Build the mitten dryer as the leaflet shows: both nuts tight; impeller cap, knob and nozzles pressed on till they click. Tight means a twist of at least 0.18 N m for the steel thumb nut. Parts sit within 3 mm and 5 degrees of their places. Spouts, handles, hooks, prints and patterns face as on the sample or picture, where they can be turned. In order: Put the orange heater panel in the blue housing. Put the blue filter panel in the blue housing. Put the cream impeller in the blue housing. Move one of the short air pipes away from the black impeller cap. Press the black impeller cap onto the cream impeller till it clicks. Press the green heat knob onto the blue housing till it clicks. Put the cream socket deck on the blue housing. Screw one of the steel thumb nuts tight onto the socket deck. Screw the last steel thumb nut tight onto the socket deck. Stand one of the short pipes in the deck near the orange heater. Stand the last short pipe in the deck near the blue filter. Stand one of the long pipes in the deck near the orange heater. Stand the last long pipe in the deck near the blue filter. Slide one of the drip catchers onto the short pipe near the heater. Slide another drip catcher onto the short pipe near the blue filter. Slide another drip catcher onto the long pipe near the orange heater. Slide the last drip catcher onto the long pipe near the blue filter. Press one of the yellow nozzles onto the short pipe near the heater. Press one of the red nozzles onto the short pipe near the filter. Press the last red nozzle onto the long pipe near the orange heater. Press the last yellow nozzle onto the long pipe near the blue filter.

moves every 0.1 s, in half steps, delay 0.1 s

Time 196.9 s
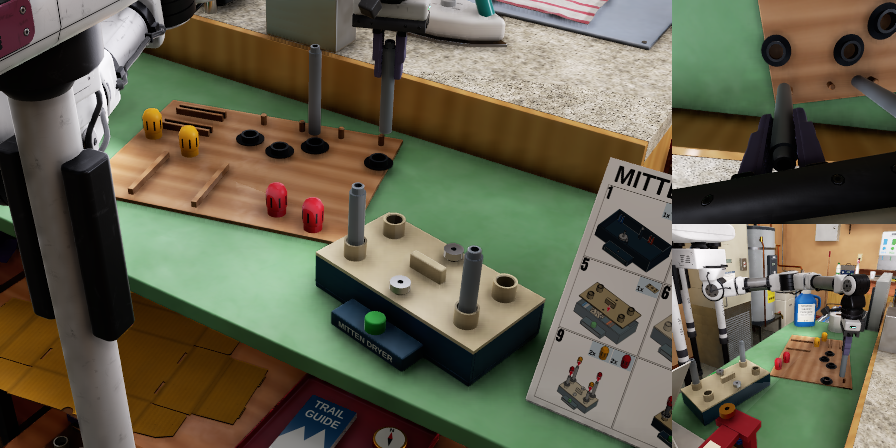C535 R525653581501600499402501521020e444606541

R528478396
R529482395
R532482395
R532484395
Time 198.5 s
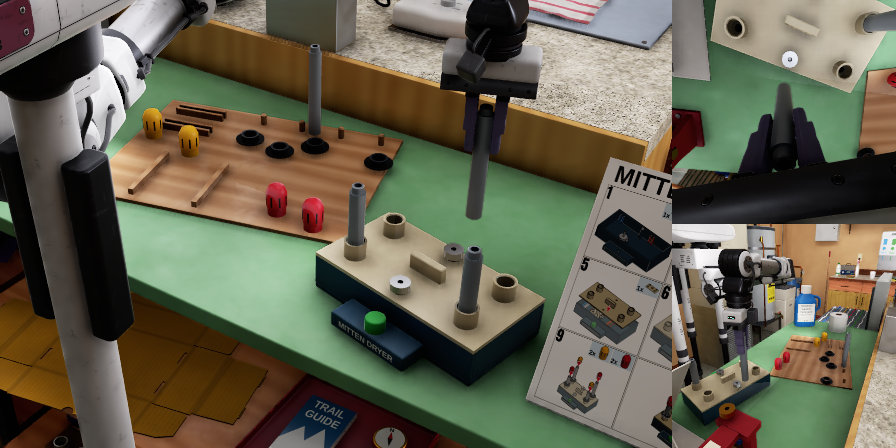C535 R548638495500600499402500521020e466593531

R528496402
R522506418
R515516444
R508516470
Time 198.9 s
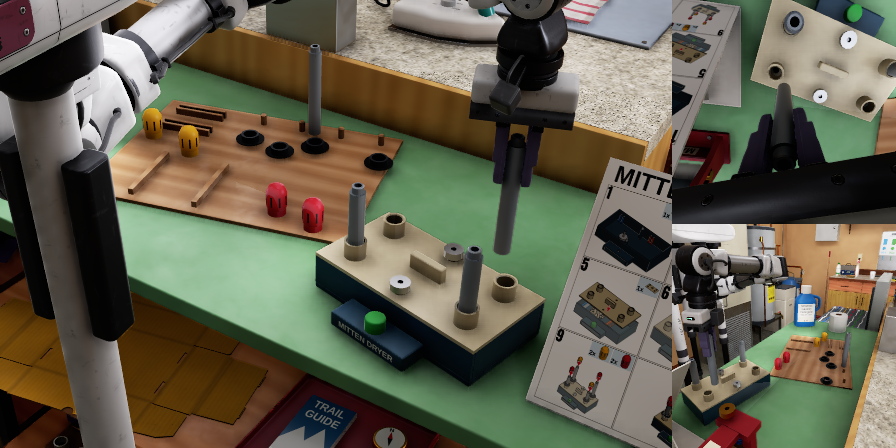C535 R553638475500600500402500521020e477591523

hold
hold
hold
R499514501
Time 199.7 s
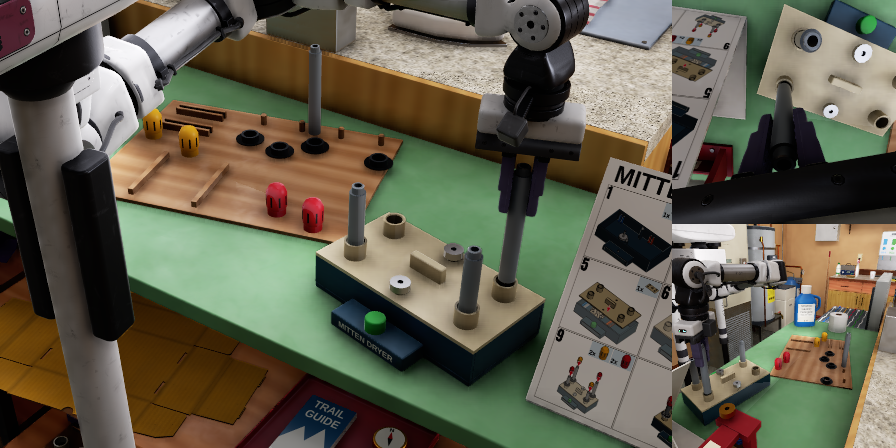C535 R554644472499600499402499521020e480594522

R499540501
R501536501
R501528501
R500520500
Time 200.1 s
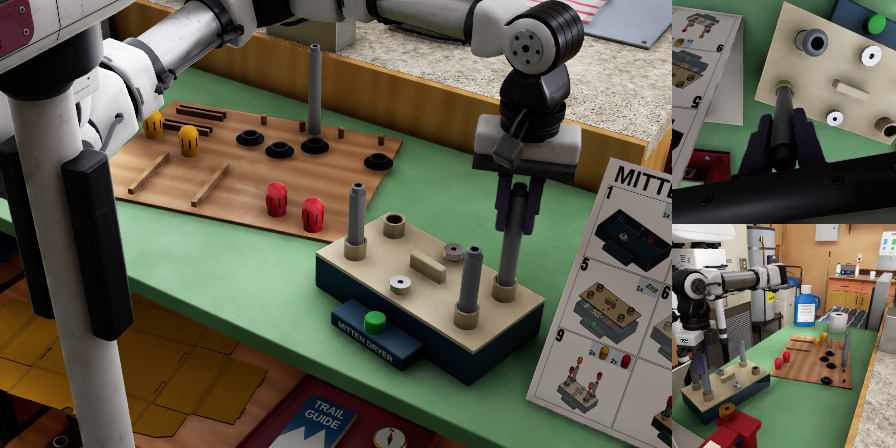C535 R554650472499600499402499521020e480597523

hold
R501512501
R501506501
R501504501
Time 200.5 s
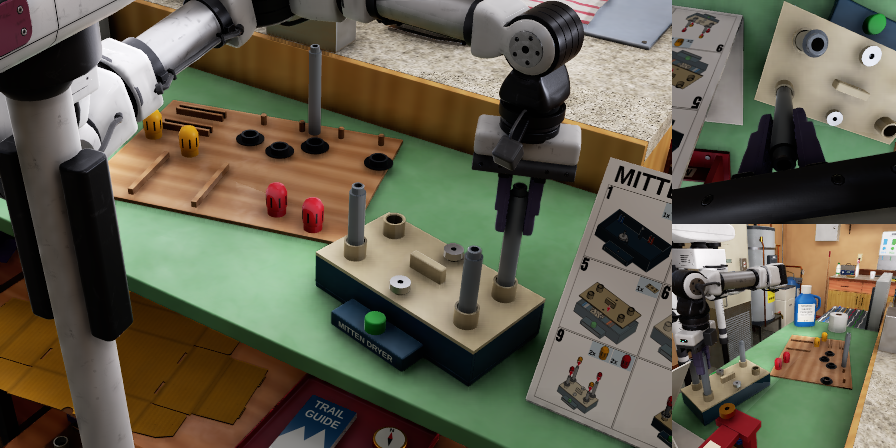C535 R554650472499600499402499521020e480597523

hold
hold
R501504501500500500515
hold
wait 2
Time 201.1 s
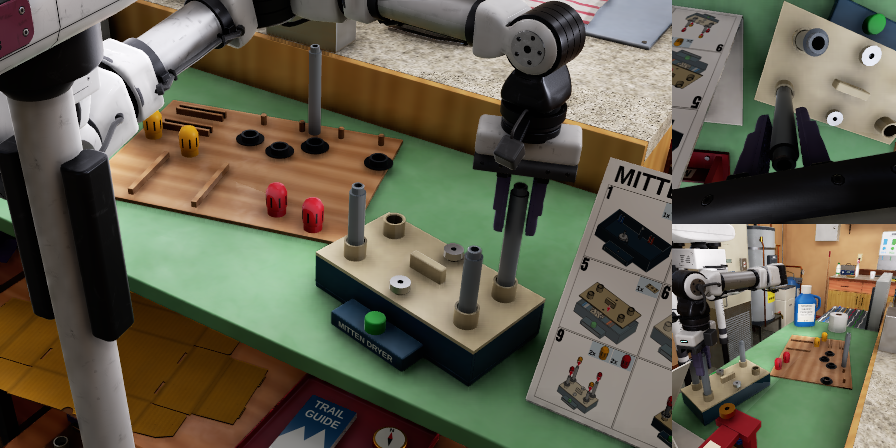C535 R554650472499600499402499521032e480597523

hold
hold
R500492500
R500476500
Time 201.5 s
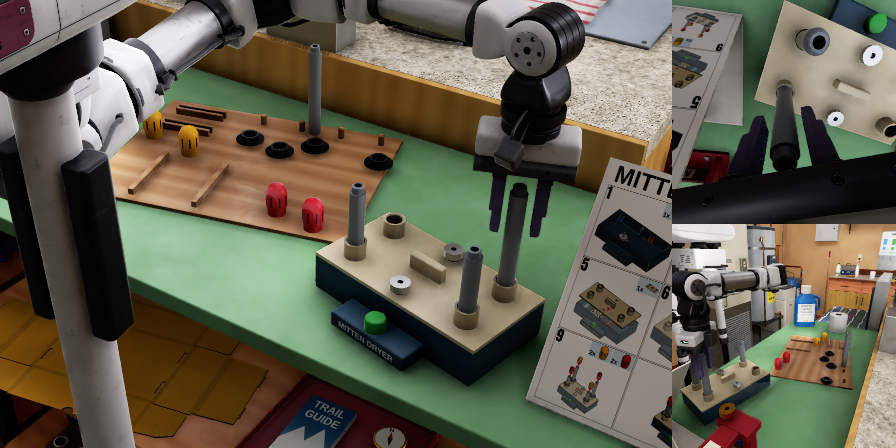C535 R554651472499600499402499521035e480597523

R500452500
R500428500
R492420515
R483428541
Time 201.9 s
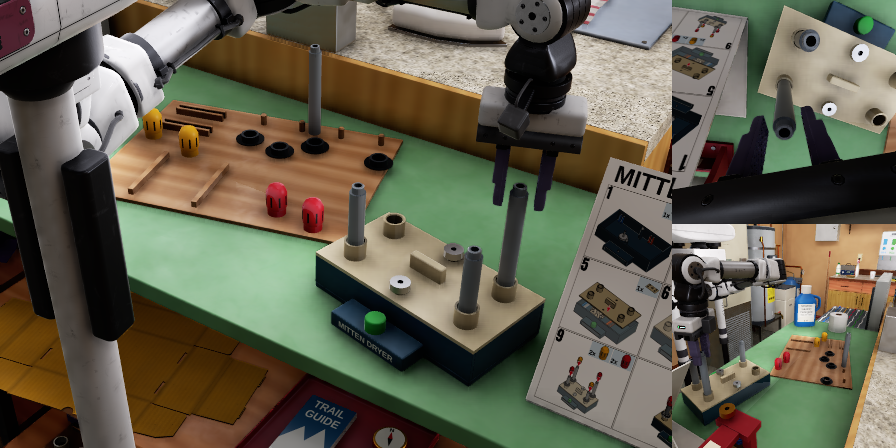C535 R554639472499600499402499521035e480593522

R469450569
R459476589
R452496599
R451504604500500500500
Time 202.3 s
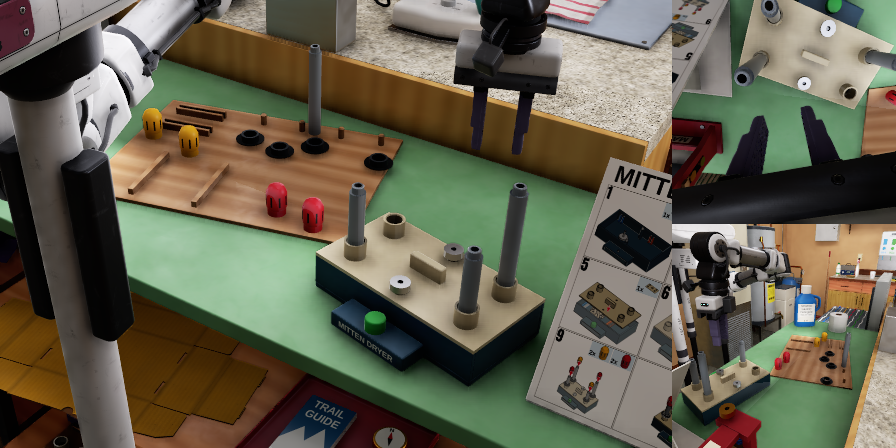C535 R547631487499600499402500521035e470589527

R450506602
R450508602e428522536
R451510601
R452510602
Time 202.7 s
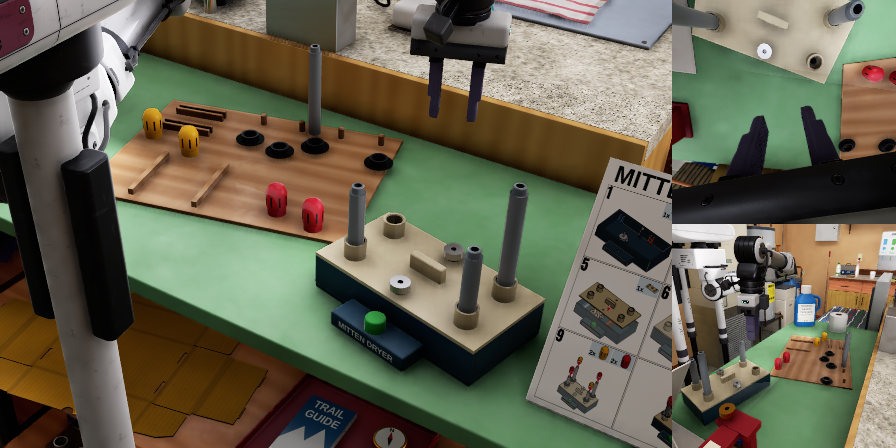C535 R537632508500600498402500521035e455592535

R452508602
R451508604
R451508604501500499500
R450510602e438488504
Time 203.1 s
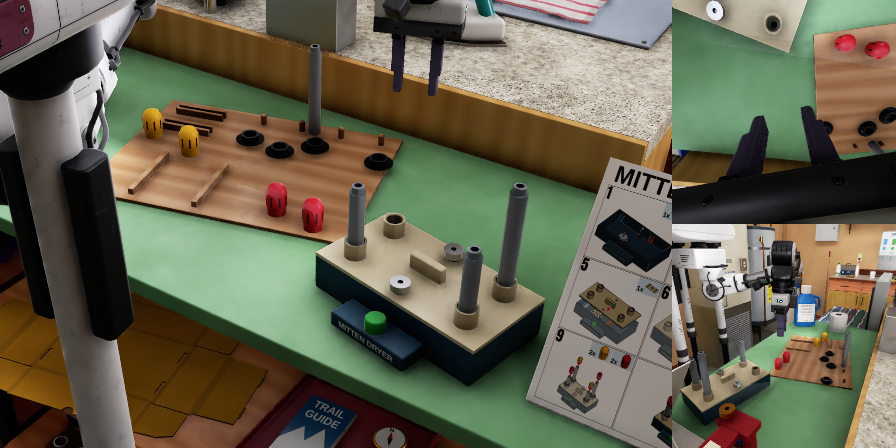C535 R527634529500600498402500521035e441595540

R451510601e443484501
R450508602
R451508601
R450510602501500501500
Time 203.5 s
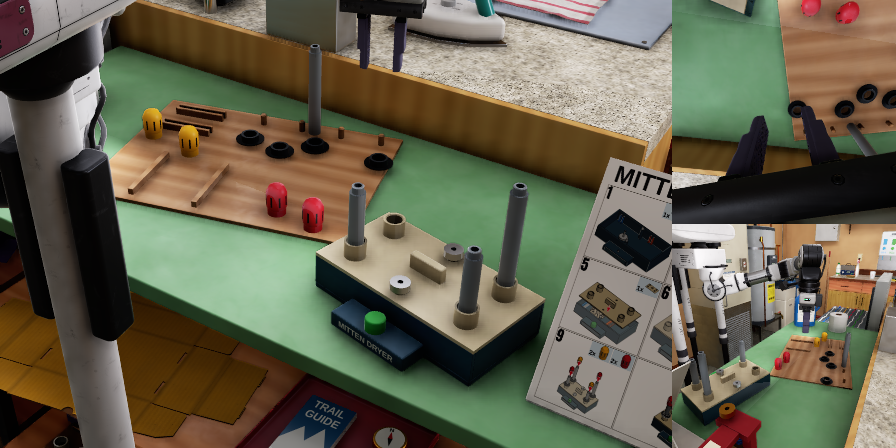C535 R517635550501600498402501521035e430595540

R452508602
R452508602
R451510601
R451514601
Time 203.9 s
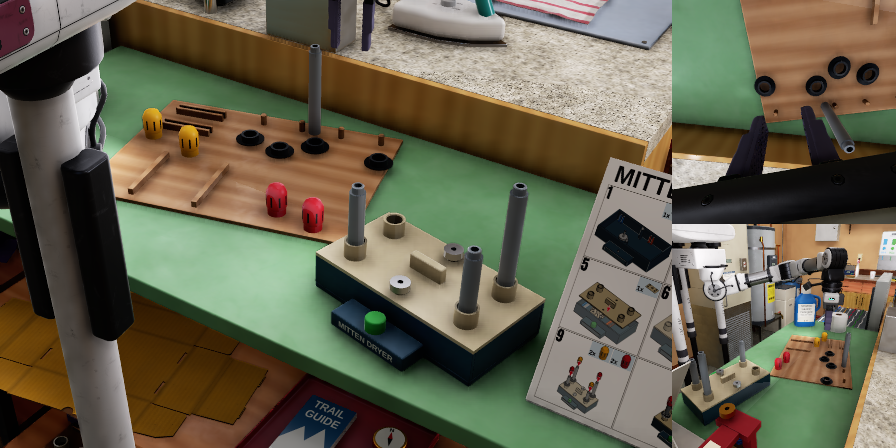C535 R507637572501600499402501521035e424597541

R452516599
R455520593
R462524576
R476528551
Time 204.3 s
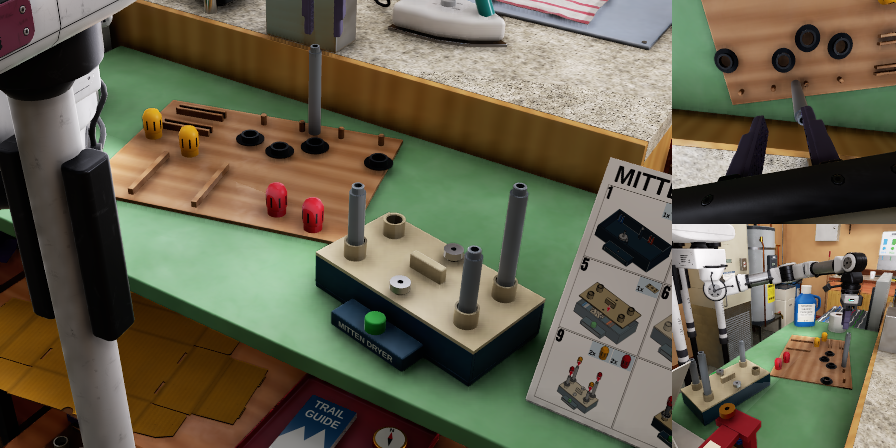C535 R497641592501600499402502521035e424599542

R489522528
hold
hold
hold
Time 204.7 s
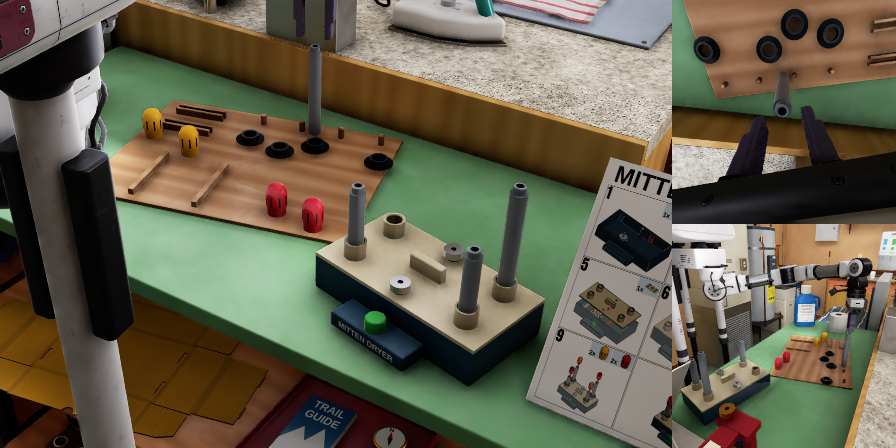C535 R495644597501600499402502521035e425602542

hold
R501512499
R503526497
R501544499
R500554500
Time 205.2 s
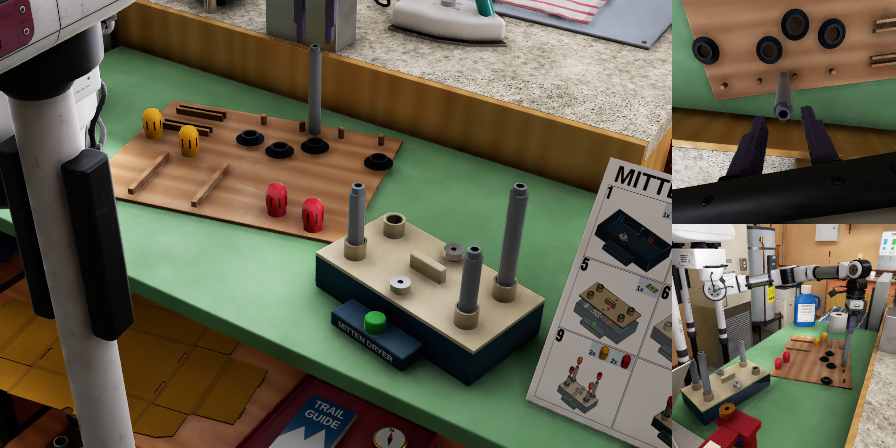C535 R495647597501600499402501521035e424603542

R500560500
R500558500
R500550500
R500536500
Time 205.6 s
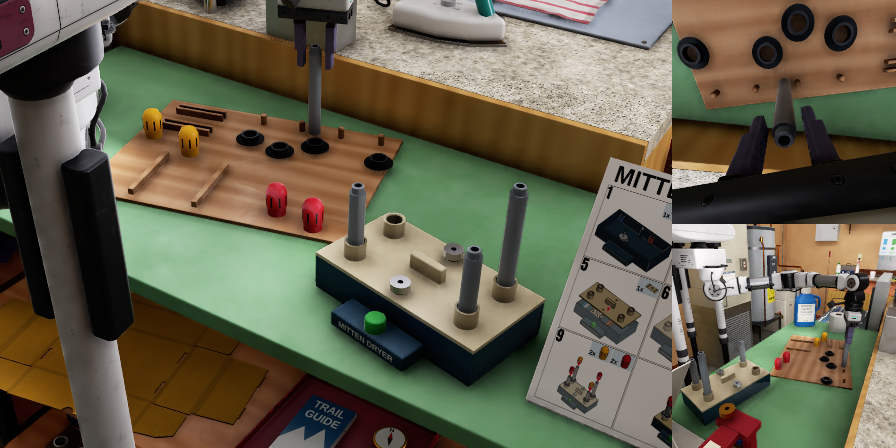C535 R495658597501600499402501521035e423609543

R501518499
hold
hold
R500500500
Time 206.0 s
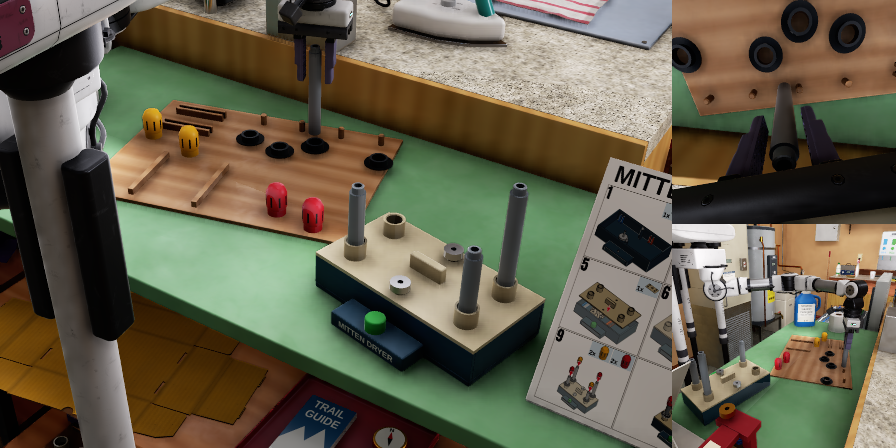C535 R495663597501600499402501521035e422611543

R500500500500500500465
hold
hold
hold
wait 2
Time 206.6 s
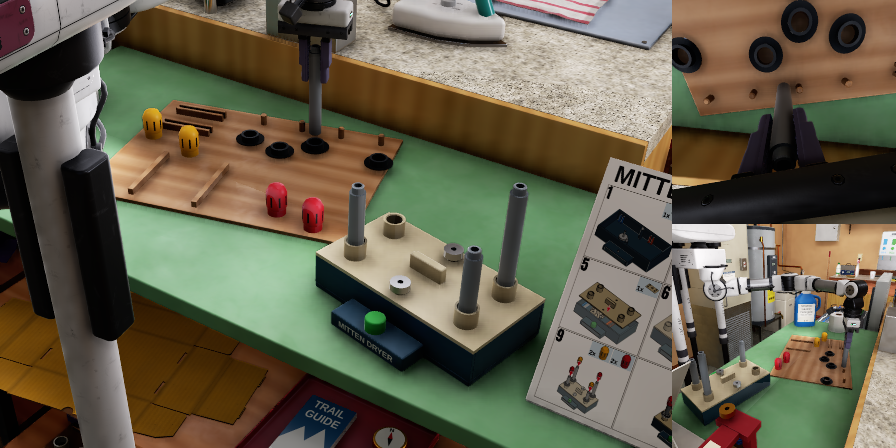C535 R495663597501600499402501521020e422611543

R500498500
R500486500
R500470497
R506454481
R512446460
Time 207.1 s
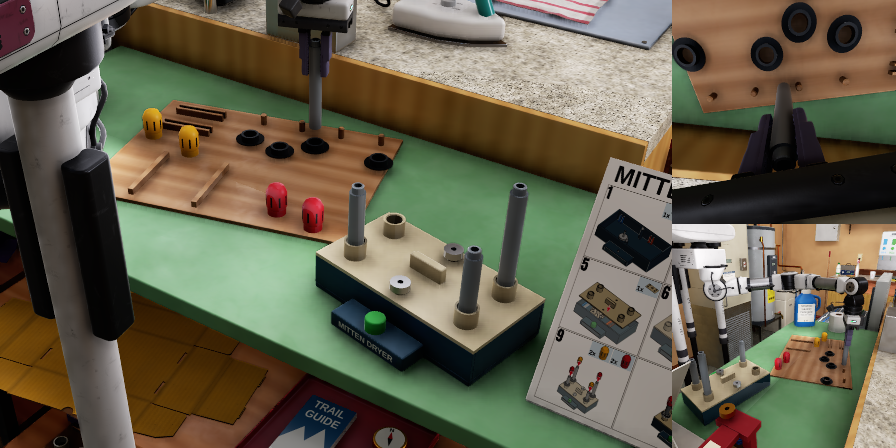C535 R495659596501600499402501521020e422609543

R523450432
R527462412
R529472400
R531476399
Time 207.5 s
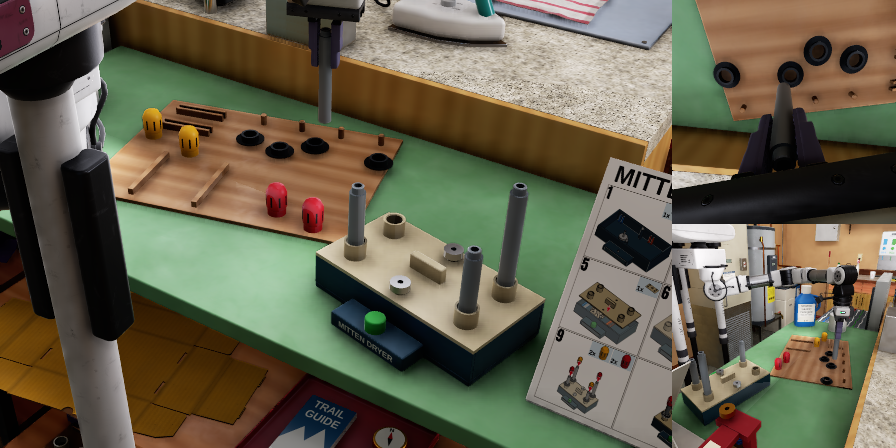C535 R500650581501600500402501521020e419604542

R532478397
R533480396
R530480396
R530480396
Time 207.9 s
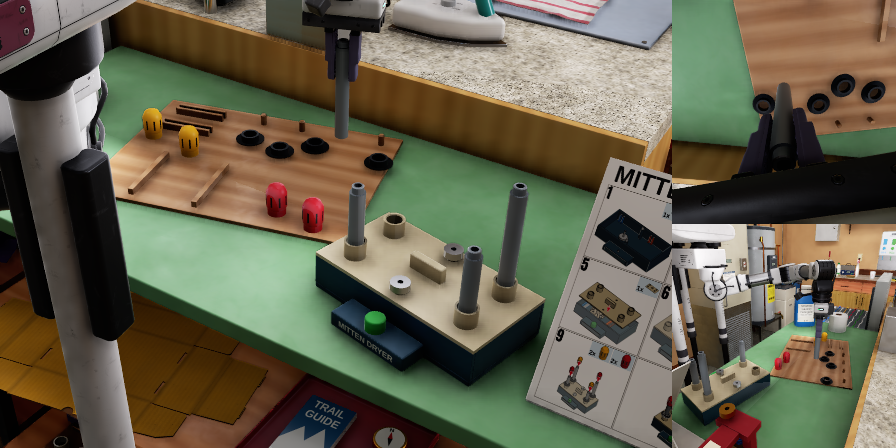C535 R506646560500600500402500521020e418601541

R532478397
R532480397
R532480397
R530480396
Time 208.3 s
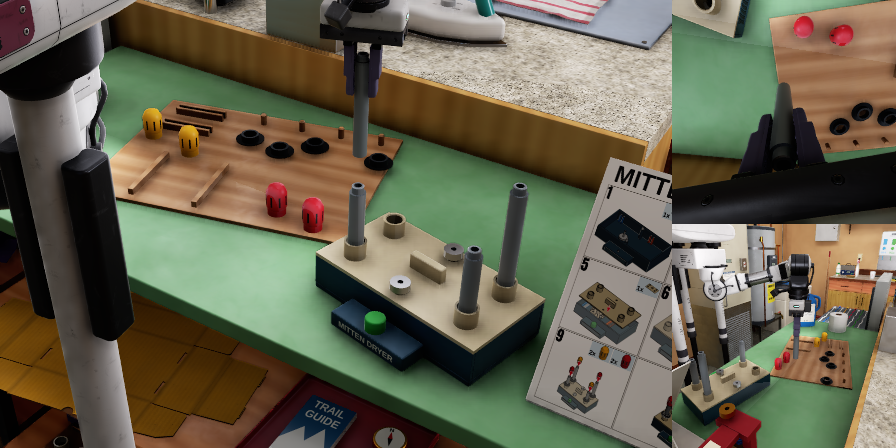C535 R512641538500600500402500521020e422597541

R531482396
R532484397
R532490400
R528496408
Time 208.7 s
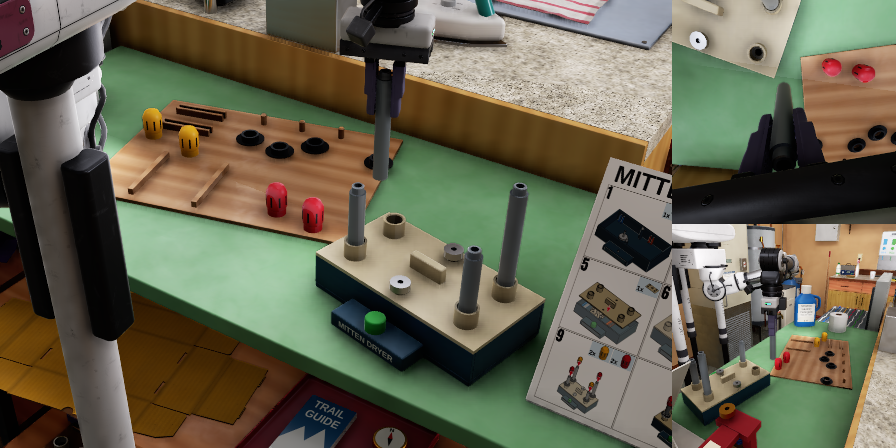C535 R519638517500600500402500521020e431593540

R520508432
R512516460
R505512483
hold
